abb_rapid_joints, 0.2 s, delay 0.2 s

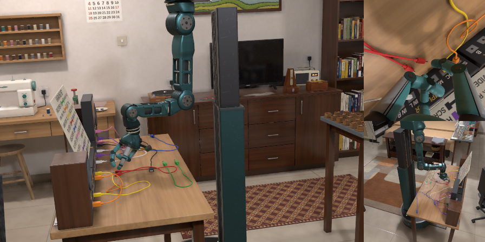R joints -27 -4 98 -2 -99 -9, 386 144 41, 46 34 -82, 66 48 58, 37, tips 0 30 107, 22 13 153, -22 13 152. Torso joints 792. Base. Camera 184 1847 628, -4 -97 -23, -100 6 -5
MoveAbsJ [-27.1,-4.2,98.0,-2.0,-99.1,-9.3], vmax, fine, tool0;
g_MoveTo 37.5;
Set_thumb [0.0,29.6,106.9];
Set_index [22.4,12.9,152.6];
Set_middle [-22.2,12.8,152.0];
Set_torso [791.9];
Set_base [0.0,0.0,0.0];

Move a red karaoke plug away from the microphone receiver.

MoveAbsJ [-27.1,-1.8,89.6,-2.0,-93.1,-9.1], vmax, fine, tool0;
g_MoveTo 37.2;
Set_thumb [0.0,29.5,106.4];
Set_index [22.0,13.0,151.9];
Set_middle [-22.0,13.0,152.0];
